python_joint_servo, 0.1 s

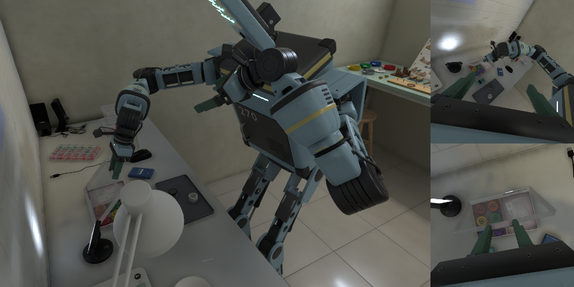R joints 105 41 -89 98 -120 78 70, 594 -217 140, 38 -7 -92, -16 -99 1, 44. L joints 101 45 -33 127 -78 75 28, 400 93 480, 26 -81 -52, -86 -44 25, 110. Torso joints 422. Base. Camera 845 686 763, -53 -68 -50, -79 61 1
right.servo_j([1.829, 0.711, -1.548, 1.714, -2.091, 1.357, 1.220])
right.gripper.move(0.044)
left.servo_j([1.764, 0.790, -0.575, 2.215, -1.365, 1.316, 0.481])
left.gripper.move(0.110)
torso.move(0.422)
base.move(0.000, 0.000, 0.000)

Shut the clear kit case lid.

right.servo_j([1.770, 0.738, -1.573, 1.807, -2.176, 1.339, 1.310])
right.gripper.move(0.043)
